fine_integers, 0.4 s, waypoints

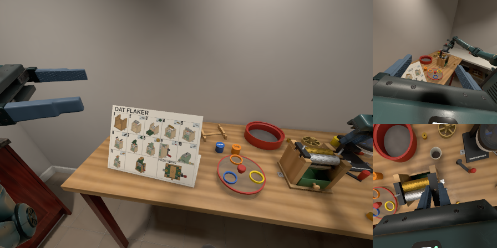R 582 -515 1102, 35 0 -94, -2 -100 0, 19. L 328 232 1353, 55 -83 -7, -83 -54 -12, 110. Base. Camera 117 12 1436, 82 11 -56, 14 -99 0
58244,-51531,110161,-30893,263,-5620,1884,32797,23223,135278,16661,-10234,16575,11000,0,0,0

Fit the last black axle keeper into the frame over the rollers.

58250,-51429,107884,-30965,257,-5357,38,32792,23224,135279,16660,-10234,16576,11000,7,4,-1
